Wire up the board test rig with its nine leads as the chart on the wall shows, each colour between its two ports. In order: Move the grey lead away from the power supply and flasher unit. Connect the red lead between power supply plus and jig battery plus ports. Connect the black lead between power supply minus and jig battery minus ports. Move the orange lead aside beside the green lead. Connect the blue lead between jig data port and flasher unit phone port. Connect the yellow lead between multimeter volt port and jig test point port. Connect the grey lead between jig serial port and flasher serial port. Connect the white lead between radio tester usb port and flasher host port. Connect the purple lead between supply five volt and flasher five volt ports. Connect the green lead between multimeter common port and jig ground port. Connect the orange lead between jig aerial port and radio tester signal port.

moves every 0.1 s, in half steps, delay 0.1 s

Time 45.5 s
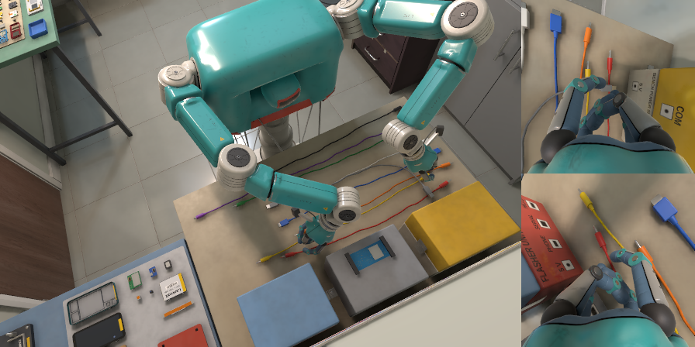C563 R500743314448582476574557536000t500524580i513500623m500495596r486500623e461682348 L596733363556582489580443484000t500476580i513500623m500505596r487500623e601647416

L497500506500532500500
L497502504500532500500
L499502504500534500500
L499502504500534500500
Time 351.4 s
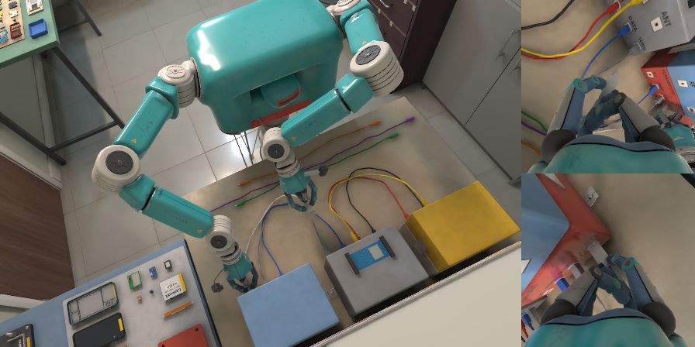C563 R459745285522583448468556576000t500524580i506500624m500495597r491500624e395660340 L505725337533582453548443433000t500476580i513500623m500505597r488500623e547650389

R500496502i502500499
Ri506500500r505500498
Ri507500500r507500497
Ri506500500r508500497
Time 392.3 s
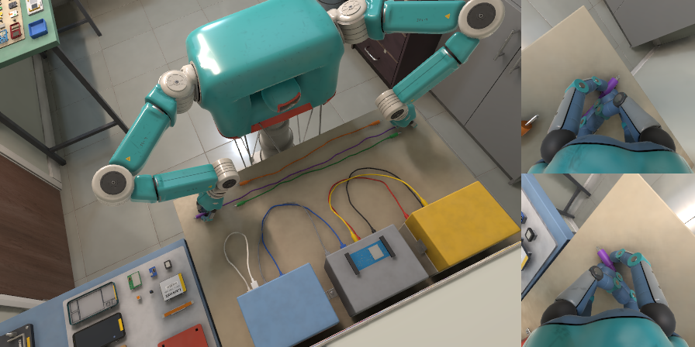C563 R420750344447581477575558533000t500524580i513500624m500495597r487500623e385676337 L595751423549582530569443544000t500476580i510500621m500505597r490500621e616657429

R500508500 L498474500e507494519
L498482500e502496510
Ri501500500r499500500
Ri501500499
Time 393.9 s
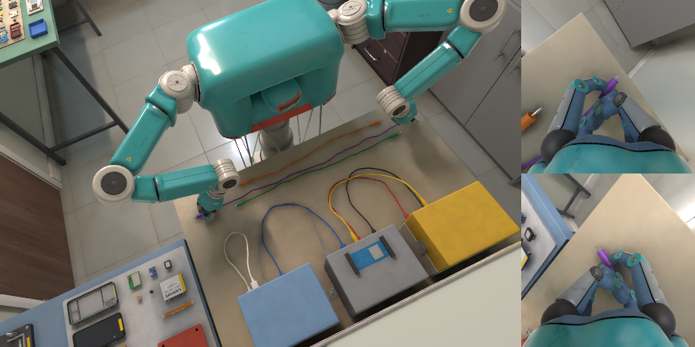C563 R420750344447581477575558533000t500524580i510500621m500495597r490500621e385677337 L595747422549582530569443544000t500476580i510500621m500505597r491500621e617656433

Ri492501496r506501497
Ri493501496r506501497
Ri494501497r506501497
Ri494501497r505501498
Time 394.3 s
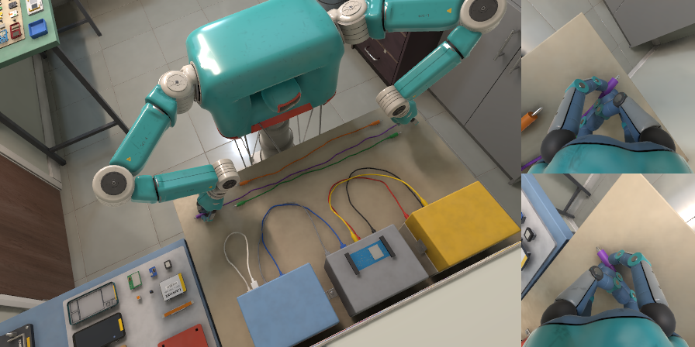C563 R420751344447582477575558533000t500524580i510500621m500495597r490500621e385677337 L595747422549582530569443544000t500476580i510500621m500505597r491500621e617656433

Ri495501497r504502498
hold
hold
Ri491500497r510500497
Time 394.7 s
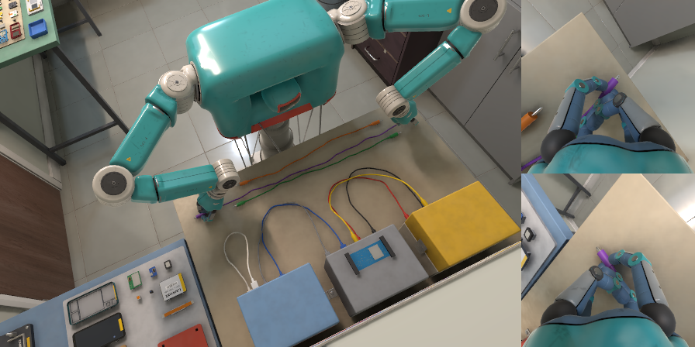C563 R420751344447582477575558533000t500524580i510500620m500495597r490500621e385677337 L595747422549582530569443544000t500476580i510500621m500505597r491500621e617656433

Ri486500491r514500491
hold
hold
hold
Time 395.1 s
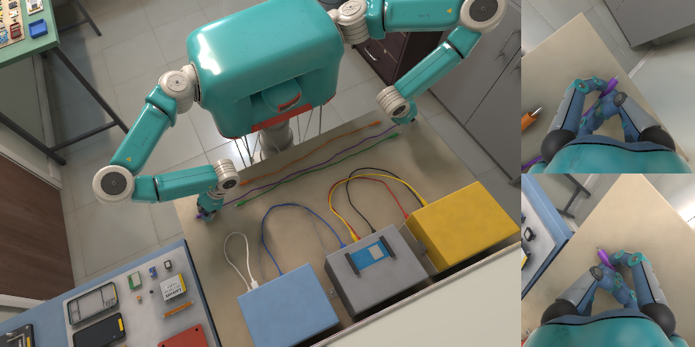C563 R420751344447582477575558533000t500524580i510500620m500495597r490500620e385677337 L595747422549582530569443544000t500476579i510500621m500505597r491500621e617656433

hold
hold
Rr513500492
hold
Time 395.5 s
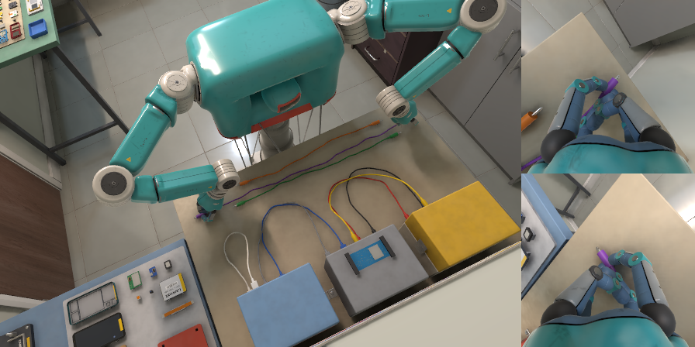C563 R419751344447582477575558533000t500524579i510500620m500495597r490500620e385677337 L595747422549582530569443544000t500476580i510500621m500505597r491500621e617656433

hold
R500494502
R500484502
R502474500
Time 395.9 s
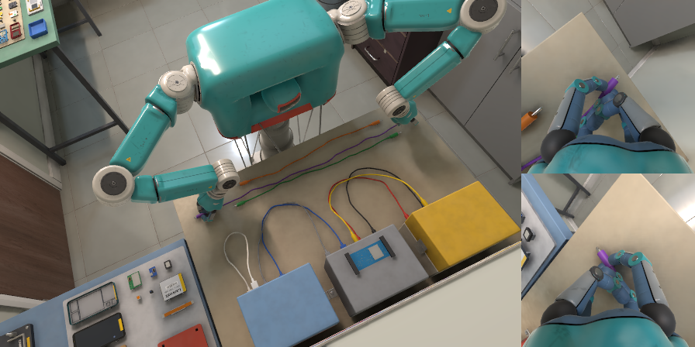C563 R420751344447582477575558533000t500524580i510500620m500495597r490500620e385677337 L595747422549582530569443544000t500476580i510500621m500505597r491500621e617656433

R504472503
R502482502
hold
hold
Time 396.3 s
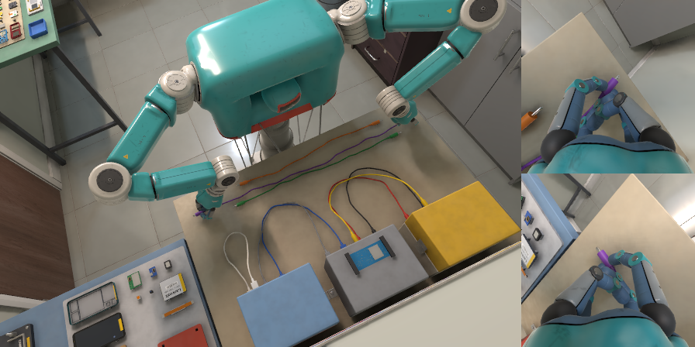C563 R420746344447582477575557533000t500524580i510500620m500495597r490500620e385674337 L595747422549582530569443544000t500476579i510500621m500505597r491500621e617656433

hold
R516488502500496500500e522486491 L500490484500508500500
R536478505500488500500e545470483 L501482466500518500500e495492491
R556472506500478500500e570458478 L502476450500524500500e488486484
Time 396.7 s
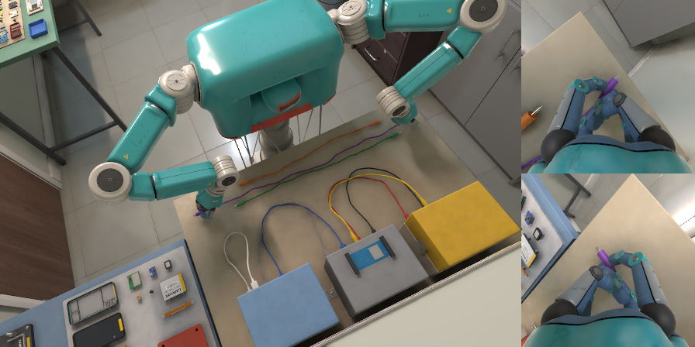C563 R421745344448582477575557534000t500524580i510500620m500495597r490500620e386673337 L595746421549582529570443542000t500476580i510500621m500505597r491500621e617656432

R570468507500470500500e580462480 L502474444500528500500e485480481
R576468505500466498500e589460487 L502472446500530500500
R576474507500466498500e582464490 L501476454500526500500
R576474505500464500500 L503478456498524500500
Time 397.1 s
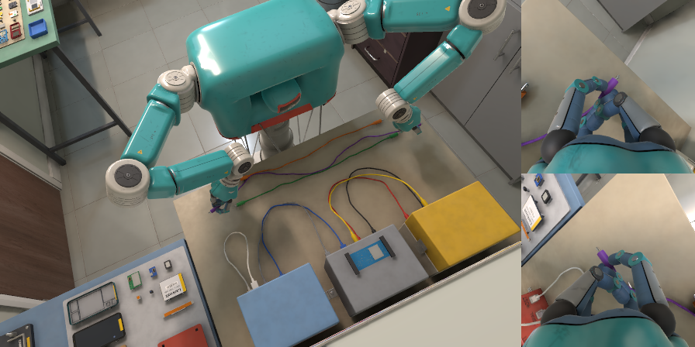C563 R436739345454582466566557549000t500524580i510500620m500495597r490500620e403664333 L596741409554582519578443526000t500476579i510500621m500505597r491500621e614652429

R576476505500464500500 L501480454498524500500
R574476505500464500500 L501480456500526500500
R572476503500464500500 L500480458500526500500
R565478500500464498500 L500482462500526500500
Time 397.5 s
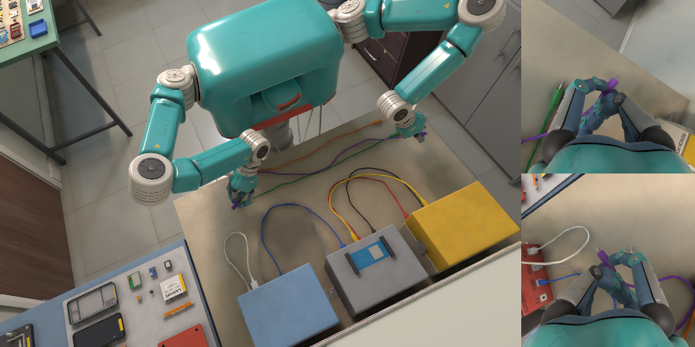C563 R453734346465582455550557565000t500524579i510500620m500495597r490500620e419659332 L596737398557582508581443511000t500476580i510500621m500505597r491500621e612649428

R552482494500464498500 L499484464500528500500
R539484486498466500500 L497488465500532500500
R531488482498466500500 L497492469498536500500
R527488482500464500500 L496494471498536500500
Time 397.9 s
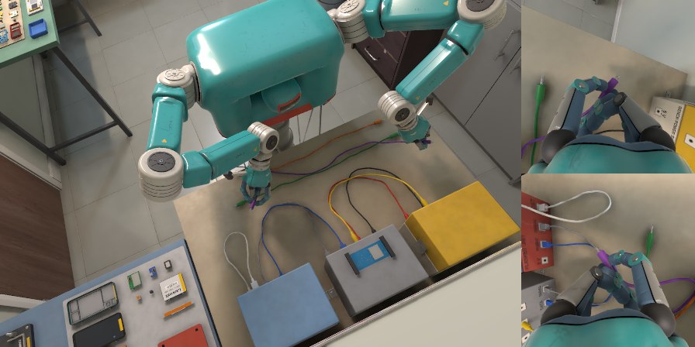C563 R465730344478582447531557576000t500524580i510500620m500495597r490500620e424656333 L596735389557582495582443493000t500476580i510500621m500505597r491500621e612647427

R527488480500464500500 L496494471500534500500
R527488480498464500500 L499494469500536498500
R527488480498464500500 L499494469500536500500
R528488478500464498500e470502499 L499494469500536500500
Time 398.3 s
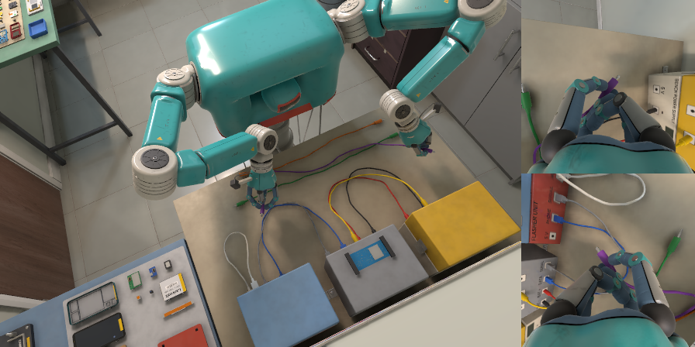C563 R472728339493582443509558581000t500524580i510500620m500495597r490500620e421654334 L596734382554582480576442471000t500476580i510500621m500505597r491500621e612647429

R526490476500466498500 L499494469498536500500
R523498471500470500500 L499498469500534500500
R524504463498474500500 L503504470500534500500e504498511
R523510457500478500500 L504510472500536500500
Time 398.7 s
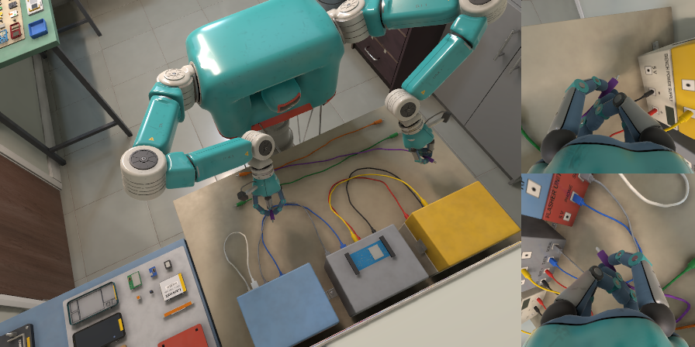C563 R479727333509582443488557581000t500524580i510500620m500495597r490500620e415654334 L596733374546582466566443451000t500476580i510500621m500505597r491500621e613647432

R519514452500480500500 L504510470500536500500
R519516452500480500500 L504512470500536500500
R520520448500480500500 L505514466498534500500
R525530439500484500500 L511520457500528502500
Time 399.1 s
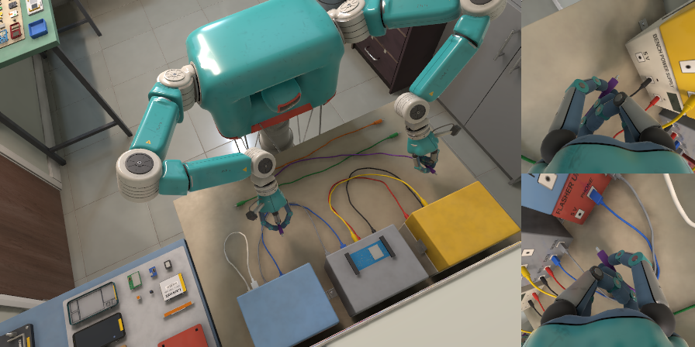C563 R484731323518582446475557578000t500524580i510500620m500495597r490500620e412657333 L596736367535582455550443435000t500476579i510500621m500505597r491500621e615648434

R529540432500490500500 L518526448502522502500
R526542435502494500500 L520526450502514500500
R522538449 L516522458500508500500
R516526464 L512514472
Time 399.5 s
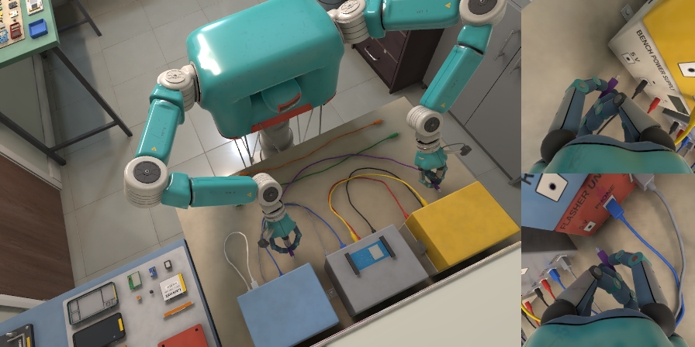C563 R490739308522583448468556576000t500524579i510500620m500495597r490500620e414663332 L600742356526583450538444427000t500476580i510500621m500505597r491500621e614651430

R510516477500500500500 L509508481500500500500
R503506490 L503504492
R500500498
L500496502500500500500
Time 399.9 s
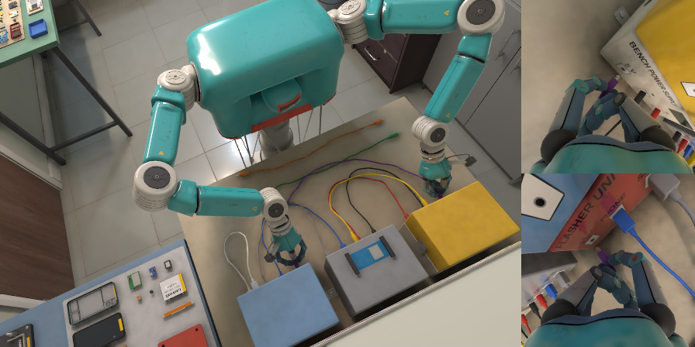C563 R493744302522583449467556576000t500524580i510500620m500495597r490500620e417667331 L602745351526583450537444426000t500476580i510500621m500505597r491500621e613653426

hold
hold
hold
hold
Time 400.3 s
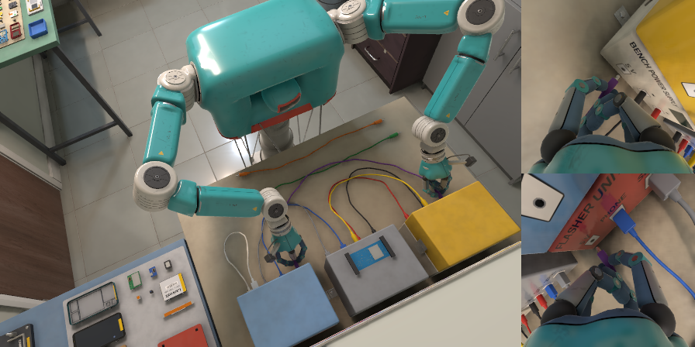C563 R493744302522583449467556576000t500524580i510500620m500495597r490500620e417667331 L602745351526583450537444426000t500476580i510500621m500505597r491500621e613653426

hold
R498494502 L499496504
hold
hold
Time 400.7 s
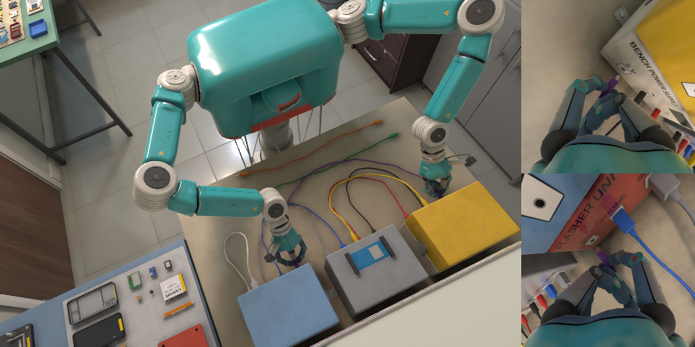C563 R493744302522583449467556576000t500524580i510500620m500495597r490500620e417667331 L602745351526583450537444426000t500476580i510500621m500505597r491500621e613653426

hold
R500500498500498500500 L501498496
R503500492500496500500 L501498492500498500500
R503500490500496502500 L501500490
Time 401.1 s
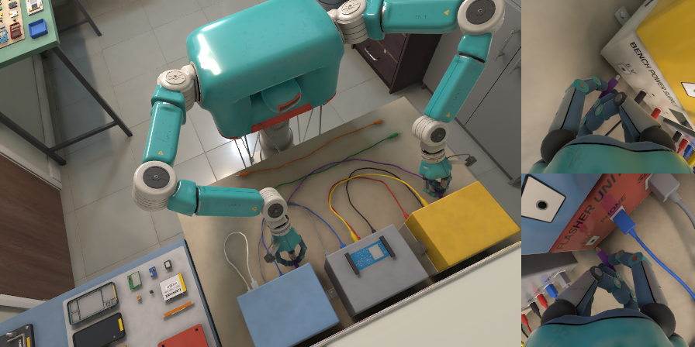C563 R493744302522583449467556576000t500524580i510500620m500495597r490500620e417667331 L602745351526583450537444426000t500476579i510500621m500505597r491500621e613653426

R503500492500496502500 L503500492
R503498494 L503498494
R501498494 L503496494
R501498496 L501496496
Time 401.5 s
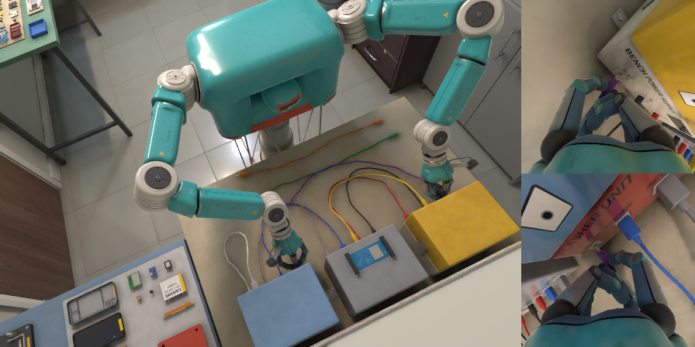C563 R494744300523583450464555575000t500524579i510500620m500495597r490500620e417667331 L603746349526583451538444426000t500476580i510500621m500505597r491500621e612653425

R502498498 L500498498
hold
R500496500
L500496500
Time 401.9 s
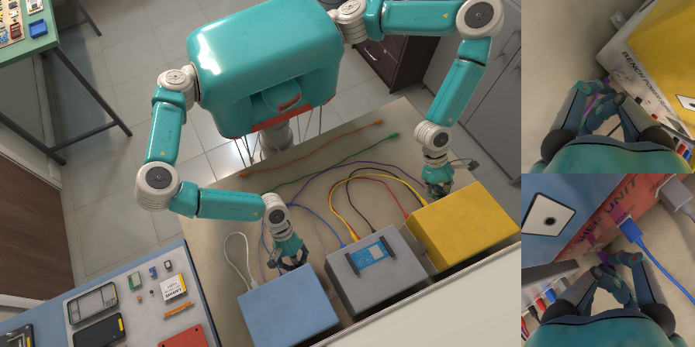C563 R494744299523583450464555575000t500524580i510500620m500495597r490500620e418667331 L603746348526583450538444426000t500476580i504500618m500505597r495500619e612654424

hold
L497496508
R502496498 L480492537498500500500
R503496496 L468488564496502499500e515492537
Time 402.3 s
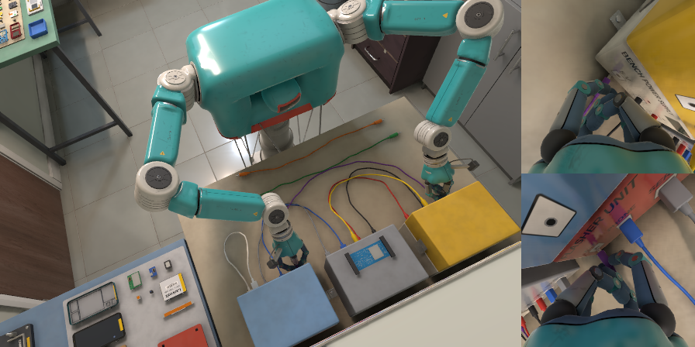C563 R494744299523583450464555575000t500524580i510500620m500495597r490500620e418667331 L603746349526583451538444426000t500476580i504500618m500505597r495500619e612653424

R505496497500504500500 L476490549
R507496497500506498500 L491496517
R503498494500498498500
R499498494500490500500
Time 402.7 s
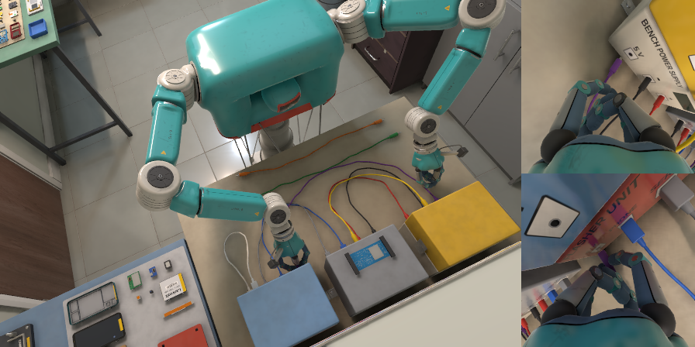C563 R495744299522583449466555576000t500524580i509500620m500495597r490500620e419667331 L598744358526582449537443427000t500476580i504500618m500505597r495500619e614652430

R501496496500498500500
R505496497498508500500
R503498496498502500500
R499496496500494500500
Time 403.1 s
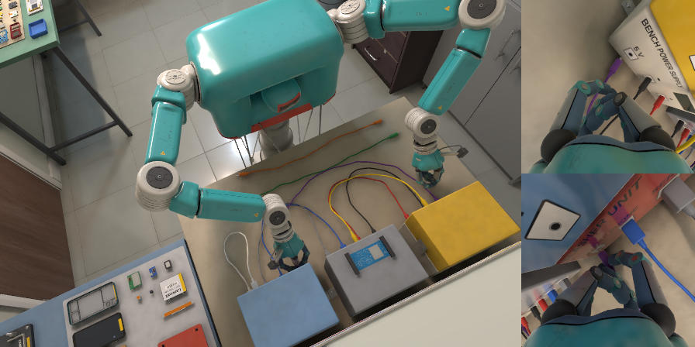C563 R495744298522583450466555576000t500524580i509500619m500495597r490500620e419667331 L598744357526582449537443427000t500476579i504500618m500505597r495500619e614652430

hold
R500498498498500500500
R502498498498502500500
hold
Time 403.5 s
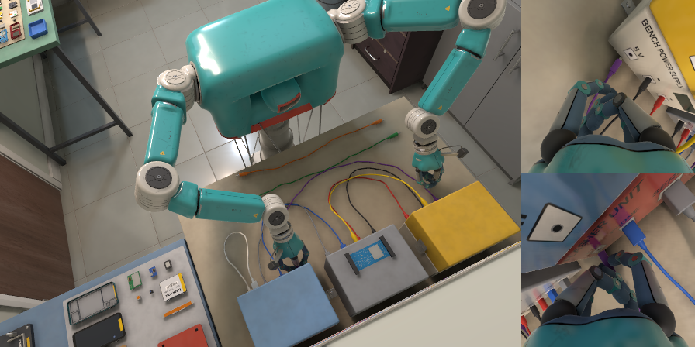C563 R494744298523583450464555575000t500524579i509500619m500495597r490500620e418667331 L598744357526582449537443427000t500476580i504500618m500505597r495500619e614652430

hold
R500498498500500500500 Li507500505r493500504
Li509500505r491500504
Lr492500504
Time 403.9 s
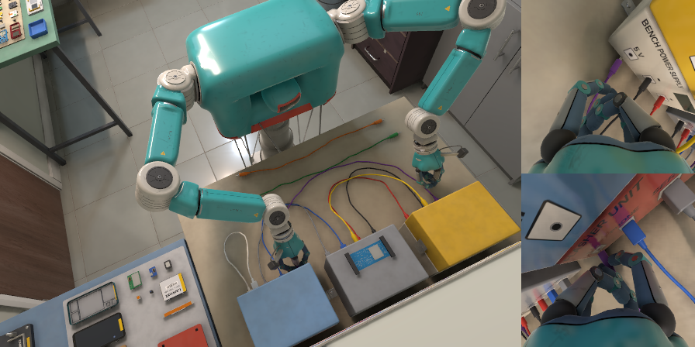C563 R495744298523583450465555575000t500524580i509500619m500495597r490500620e418667331 L598744357526582449537443427000t500476580i504500618m500505597r495500619e614652430

hold
hold
hold
hold
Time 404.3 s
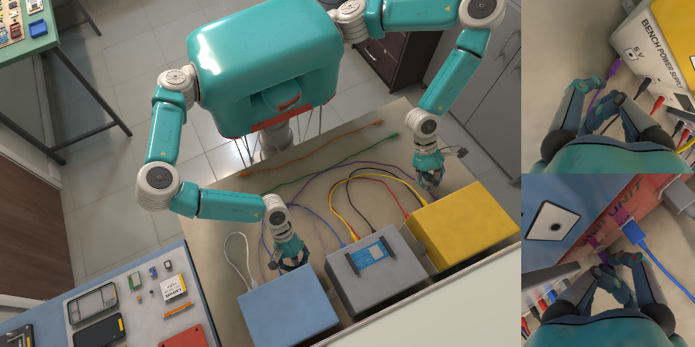C563 R495744298523583450465555576000t500524580i509500619m500495597r490500620e418667331 L598744357526582449537443427000t500476580i513500623m500505597r487500623e614652430

hold
hold
hold
hold
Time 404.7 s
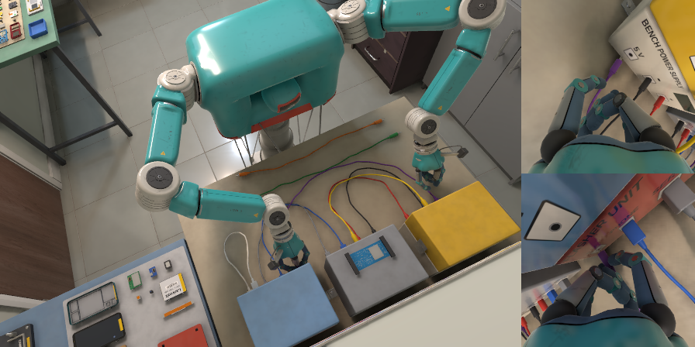C563 R495744298523583450465555576000t500524580i509500619m500495597r490500620e418667331 L598744357526582449537443427000t500476580i513500623m500505597r487500623e614652430

hold
L500500500
hold
hold
